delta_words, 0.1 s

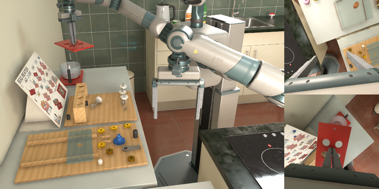R -411 444 1578, 0 100 1, 71 0 70, 5. L 109 480 787, 0 100 0, -100 0 5, 128. Base. Camera 743, -1 46 89, 100 1 0

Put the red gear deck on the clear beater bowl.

R down 37 tipaway 0 close 5 L right 0 B500500500
